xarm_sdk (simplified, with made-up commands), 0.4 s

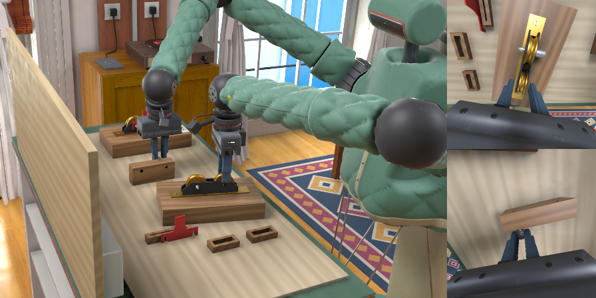R 738 -12 51, 0 0 -100, 96 28 0, 14. L 599 197 102, 0 1 -100, 3 -100 -1, 31. Camera 857 1443 740, -18 -89 -41, -98 18 5
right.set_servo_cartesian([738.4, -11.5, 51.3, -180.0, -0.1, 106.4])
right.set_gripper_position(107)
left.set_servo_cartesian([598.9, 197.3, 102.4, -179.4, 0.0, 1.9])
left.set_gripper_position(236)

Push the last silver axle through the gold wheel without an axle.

right.set_servo_cartesian([748.3, -44.0, 51.3, -180.0, -0.1, 106.3])
right.set_gripper_position(0)
left.set_servo_cartesian([599.6, 196.8, 114.7, -179.3, 0.0, 1.9])
left.set_gripper_position(313)
